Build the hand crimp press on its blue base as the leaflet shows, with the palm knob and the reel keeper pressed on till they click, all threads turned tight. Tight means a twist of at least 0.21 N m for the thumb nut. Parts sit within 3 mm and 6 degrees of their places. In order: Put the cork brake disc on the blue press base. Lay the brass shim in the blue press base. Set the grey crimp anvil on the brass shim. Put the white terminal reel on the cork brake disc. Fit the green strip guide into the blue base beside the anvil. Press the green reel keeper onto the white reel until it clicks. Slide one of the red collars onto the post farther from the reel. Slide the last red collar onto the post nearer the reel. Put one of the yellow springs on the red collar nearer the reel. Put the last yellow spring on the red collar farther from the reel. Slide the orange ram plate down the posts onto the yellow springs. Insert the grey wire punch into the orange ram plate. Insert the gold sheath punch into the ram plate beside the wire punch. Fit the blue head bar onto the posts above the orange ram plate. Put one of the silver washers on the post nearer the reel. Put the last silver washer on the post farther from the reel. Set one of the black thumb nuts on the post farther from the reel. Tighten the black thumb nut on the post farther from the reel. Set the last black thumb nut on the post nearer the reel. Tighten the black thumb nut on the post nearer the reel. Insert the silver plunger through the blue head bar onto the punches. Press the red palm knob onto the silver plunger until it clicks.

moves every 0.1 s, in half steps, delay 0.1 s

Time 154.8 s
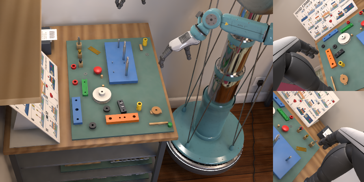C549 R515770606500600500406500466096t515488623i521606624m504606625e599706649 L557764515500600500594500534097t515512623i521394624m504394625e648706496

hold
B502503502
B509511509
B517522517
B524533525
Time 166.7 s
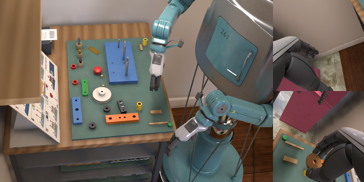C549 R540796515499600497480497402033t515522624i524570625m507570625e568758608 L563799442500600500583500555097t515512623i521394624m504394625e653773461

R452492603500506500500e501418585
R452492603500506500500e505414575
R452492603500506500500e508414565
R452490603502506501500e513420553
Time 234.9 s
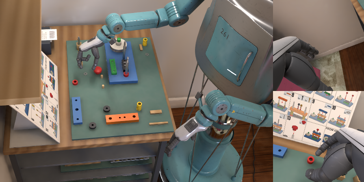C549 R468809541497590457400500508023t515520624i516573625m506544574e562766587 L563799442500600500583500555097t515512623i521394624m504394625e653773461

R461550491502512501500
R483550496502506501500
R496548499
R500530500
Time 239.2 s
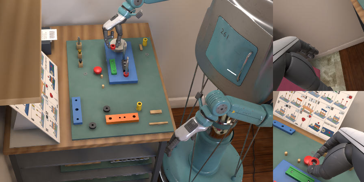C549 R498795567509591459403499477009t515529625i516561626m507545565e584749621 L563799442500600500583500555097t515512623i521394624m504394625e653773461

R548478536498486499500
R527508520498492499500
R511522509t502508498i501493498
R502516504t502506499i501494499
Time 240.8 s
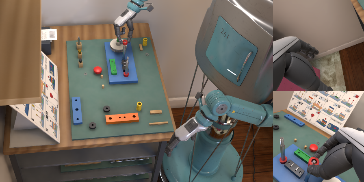C549 R509798575514591461406500466009t516529625i516562627m507544567e592744626 L563799442500600500583500555097t515512623i521394624m504394625e653773461

R500526500
R500530500
R500546500
R500562500
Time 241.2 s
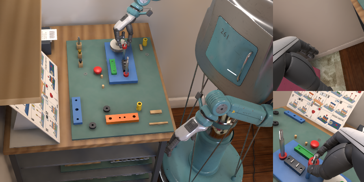C549 R509805575514591461406500466009t516529625i516562627m507544567e591747623 L563799442500600500583500555097t515512623i521394624m504394625e653773461

R500568500
R500566500
R500552500
R500536500
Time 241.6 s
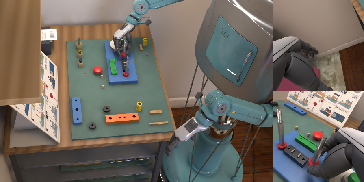C549 R509818575515591461406500466009t516529625i516562627m507544567e590751620 L563799442500600500583500555097t515512623i521394624m504394625e653773461

R500518500
hold
hold
Rt501504499i500495498m500500501
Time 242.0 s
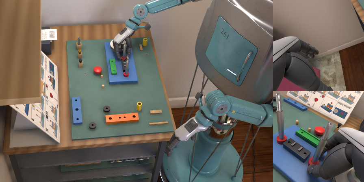C549 R509822575514591461406500466009t516529625i516562627m507544567e589753618 L563799442500600500583500555097t515512623i521394624m504394625e653773461

Rt500501500i500498500
Rt500499500i500501500m500500499
Rt500499500i500502500m500500499
Rt500498500i500502500
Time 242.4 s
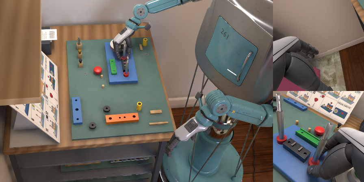C549 R509822575514591461406500466011t516528625i516563627m507544567e589753618 L563799442500600500583500555097t515512623i521394624m504394625e653773461

Rt500498500i500503500
Rt500495500i500506500m500500501
Rt500494500i500508499m500499503
Rt500497500i500505499m500498504
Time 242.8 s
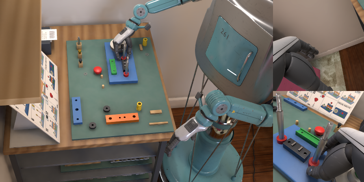C549 R509822575514591461406500466016t516525625i516567626m507544567e589753618 L563799442500600500583500555097t515512623i521394624m504394625e653773461

Rm499500506
R500496500
R500476500i500499500
R500454500m500501502
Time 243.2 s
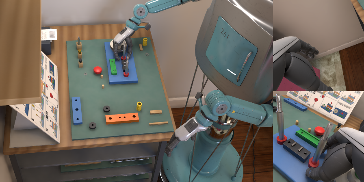C549 R509822575514591461406500466020t516522625i516571626m506543573e589753618 L563799442500600500583500555097t515512623i521394624m504394625e653773461

R499438502
R500434500t499501500
R500446500e510486513
R500462500
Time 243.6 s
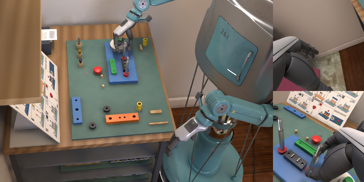C549 R509809575514591461406500466019t515523625i516570626m506544574e591748622 L563799442500600500583500555097t515512623i521394624m504394625e653773461

R500480500
hold
hold
hold
Rt500499500i500502500
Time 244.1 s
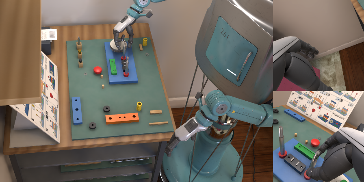C549 R509806575514591461406500466019t515523625i516570626m506544574e591747623 L563799442500600500583500555097t515512623i521394624m504394625e653773461

Rt500492501i501511502m500501510
Rt500479501i502519501m499511532
Rt500471500i504526500m497541548
Rt501472497i506525497m500554541
Ri506517497m501547520
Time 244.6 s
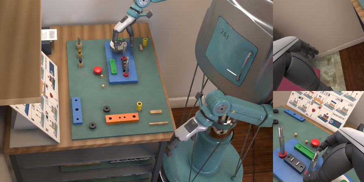C549 R509806575514591461406500466050t515506626i518588627m505553605e591747623 L563799442500600500583500555097t515512623i521394624m504394625e653773461

Rt500492498m502530503
Rm501514499
Ri501501500
Rt500504501i500498501m500499500
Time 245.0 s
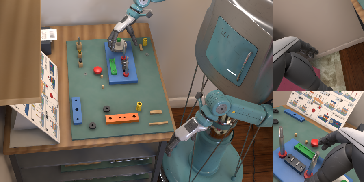C549 R509806575514591461406500466096t515488623i523605624m506603625e591747623 L563799442500600500583500555097t515512623i521394624m504394625e653773461

R500484500t500510501i500489501m500492500
R500462500t500515501i500486501m500488500
R502436501t500513500i500489500m500488500
R503418503t500511500i500490500m500488500
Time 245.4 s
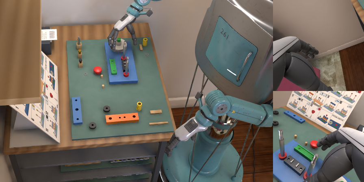C549 R509800575514591461406500466080t515500625i523594626m506596625e592745626 L563799442500600500583500555097t515512623i521394624m504394625e653773461

R516434519505496504500t500512500i500488500m500488500
R536468541512488510500t500514500i500488500m501488500
R549510557518482513500t500512500i500489500m501488500
R552540562521480512500t500501500i501500500m500499500e558488497
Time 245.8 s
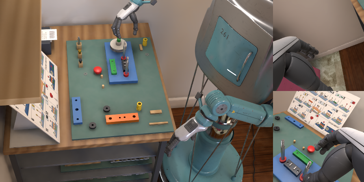C549 R512789580512593465407498462056t515512625i523582626m506584625e596740629 L563799442500600500583500555097t515512623i521394624m504394625e653773461

R552556562521482512500t500503500i500498500m500498500e561508478
R554560564520482514500t500501500i500496500m500497500e561516468
R555560562520480514500t500503500e556520461
R554560564521480512500t500503500m500495500e547512469
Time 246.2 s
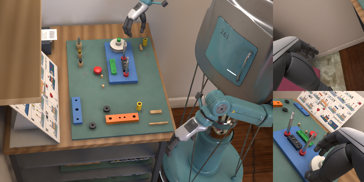C549 R523799593506598481414496450046t515517625i524578626m507579625e609740625 L563799442500600500583500555097t515512623i521394624m504394625e653773461

R550556558519482511500t500504499m500498499
R546552554519484511500t500500499i500499500m500499500
R531546537514488509500t500501500
R516542519507494504500m500499501
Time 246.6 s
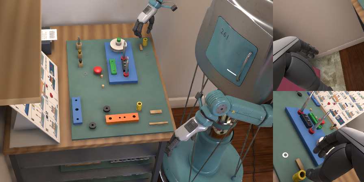C549 R533811607499600495421496438038t515521624i524574626m507574625e618741620 L563799442500600500583500555097t515512623i521394624m504394625e653773461

R505528507t500500501m500499500
R502512501
hold
R500500500
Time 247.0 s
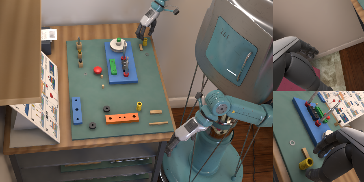C549 R535817609497600498423496436038t515520625i524573626m507573625e618743618 L563799442500600500583500555097t515512623i521394624m504394625e653773461

hold
R498504499t500505500i500495500m500496500
R498512493t500506500i500494500m500495500
R498522490t500506500i500494500m500495500
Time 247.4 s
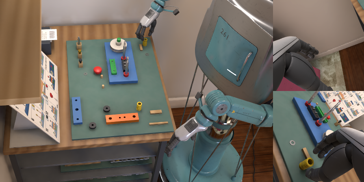C549 R535818609497600498423497436034t515522625i524571626m507572625e618743618 L563799442500600500583500555097t515512623i521394624m504394625e653773461

R498526493t500506500i500494500m500495500
R498522499t500505500i500494500m500495500
R500512500t500505500i500494500m500495500
Rt500505500i500494500m500495500
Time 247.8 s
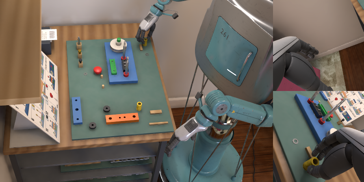C549 R535823608497600498423497436021t515529625i524564626m507565625e616745617 L563799442500600500583500555097t515512623i521394624m504394625e653773461

Rt500506500i500494500m500495500
Rt500501500i500499500m500495500
Rt500500499i500499499m500495500
Rt500503499i500497499m500499500
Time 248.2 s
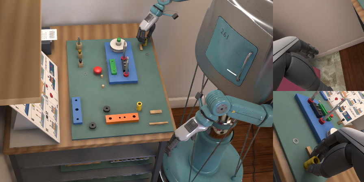C549 R535823608497600498423497436015t515530625i524561626m507560626e616745617 L563799442500600500583500555097t515512623i521394624m504394625e653773461

Rt501509498i499494499m500499499
Rt501511498
Rm500498499
Ri499494498
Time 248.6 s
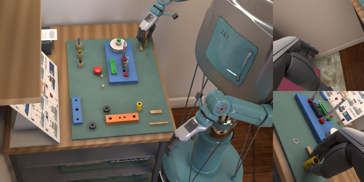C549 R535823608497600498423497436013t515532625i524560627m507560625e616745617 L563799442500600500583500555097t515512623i521394624m504394625e653773461

hold
R498484499
R498462499
R490446487500496500500m499497498
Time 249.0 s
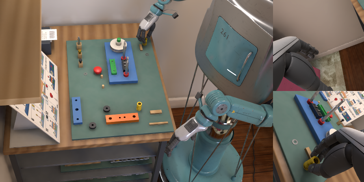C549 R535821608497600498423497436013t514532625i524560626m507560625e617745617 L563799442500600500583500555097t515512623i521394624m504394625e653773461

R476442469500490500500
R462438452500484500500t502510497
R453436442500482500500
R448434435497480500500i499493498
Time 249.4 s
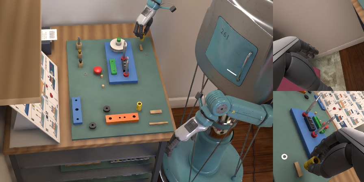C549 R529808600498600498428497430013t515532625i524560626m506559625e615741622 L563799442500600500583500555097t515512623i521394624m504394625e653773461

R447434432497480500500
R447434432497480500500
R447434432500480500500
R449436436500480500500
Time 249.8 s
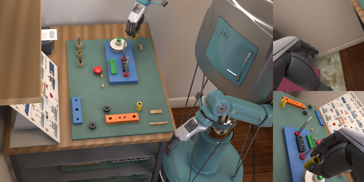C549 R518794586498600496439496421013t515532625i525560626m506559625e602740627 L563799442500600500583500555097t515512623i521394624m504394625e653773461

R453442442499482502500
R465470458497486500500t501510498m500497499
R481506476
R492518491
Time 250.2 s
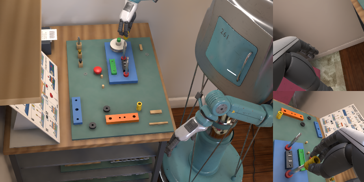C549 R510785575499600496449496414012t515533625i525560626m506560625e586739630 L563799442500600500583500555097t515512623i521394624m504394625e653773461

R498510499500498500500
hold
hold
R500502500498502499500
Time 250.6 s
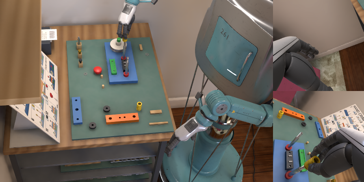C549 R509787575499600496450496414012t515533625i525560626m506560625e584740629 L563799442500600500583500555097t515512623i521394624m504394625e653773461

R500506500497502497500
R500510500
R500514500
R500522500
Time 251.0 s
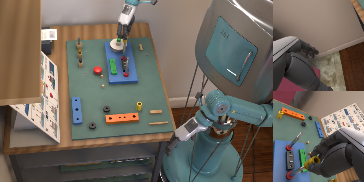C549 R509789575500600495449495414012t515533625i525560626m506560625e584740629 L563799442500600500583500555097t515512623i521394624m504394625e653773461

R500530500
R500532500t500510497i498492497
R500528500
R500524500
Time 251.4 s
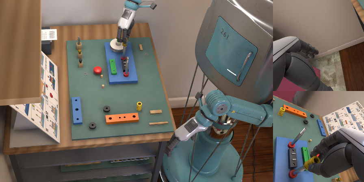C549 R510795575500600495449495414012t515533625i525559626m506560625e584742628 L563799442500600500583500555097t515512623i521394624m504394625e653773461

R500526500
R500538500
R500552500
R500560500
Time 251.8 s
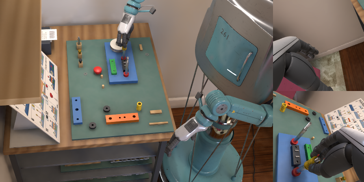C549 R509802575500600495449495414012t514532625i525559626m506560625e584744626 L563799442500600500583500555097t515512623i521394624m504394625e653773461

R500560500
R500548500
R500532500
R500516500
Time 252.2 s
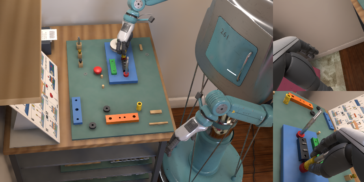C549 R509813575500600495449495414012t514532625i525559626m506560625e584748623 L563799442500600500583500555097t515512623i521394624m504394625e653773461

R500504500
hold
hold
Rt502510497m501497499
Rt501505499i499497499m500498500
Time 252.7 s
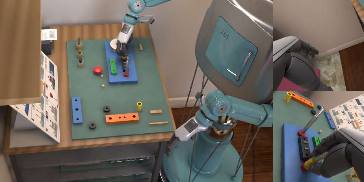C549 R509814575500600495449495414012t514532625i525559626m506560625e584749622 L563799442500600500583500555097t515512623i521394624m504394625e653773461

Rt499500500i500499500m499500500
Rt500499500i500501500m499501500
Rt500499500i500502500m500502500
Rt500498500i500502500m500503500
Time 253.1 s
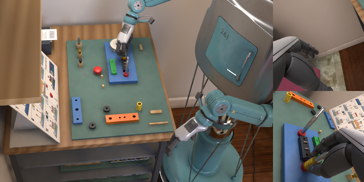C549 R509814575500600495449495414015t514531625i525560626m505560625e584749622 L563799442500600500583500555097t515512623i521394624m504394625e653773461

Rt500498500i500503500m500503500
Rt501493500i499509500m500508500
Rt501490499i499512499m501512500
Rm501509500
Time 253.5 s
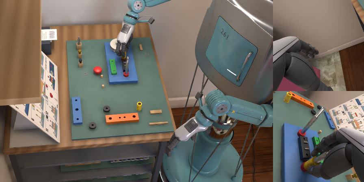C549 R509814575500600495449495414025t514527625i525566626m505566625e584749622 L563799442500600500583500555097t515512623i521394624m504394625e653773461

Rt501495499
hold
hold
R500486500
R500460500
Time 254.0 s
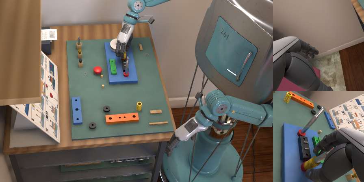C549 R509814575500600495449495414038t515520624i524574625m506573625e584749622 L563799442500600500583500555097t515512623i521394624m504394625e653773461

R500430500
R500408500
R503400487
R510406467
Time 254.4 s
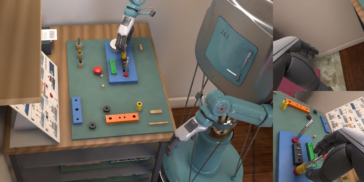C549 R509798575499600495449495414039t515520624i524574625m506573625e584742628 L563799442500600500583500555097t515512623i521394624m504394625e653773461

R516436440
R523484414e482520485
R527516397e480540468
R526528391502500501500e479550456
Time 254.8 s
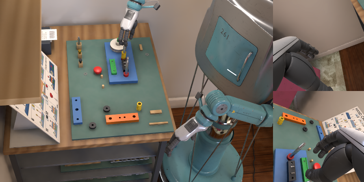C549 R513788563500600495449496414039t515520624i524574625m506573625e582742627 L563799442500600500583500555097t515512623i521394624m504394625e653773461

R529530391e480554446
R529530391e485558437
R528528393499498502500e490560428
R528528393
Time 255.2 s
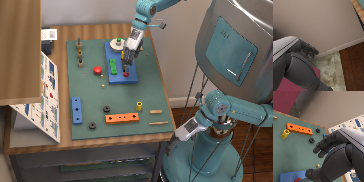C549 R519795540499600496449496414039t515520624i524574625m506573625e578754616 L563799442500600500583500555097t515512623i521394624m504394625e653773461

R528530393502500501500
R528530393
R525542406
R520564430
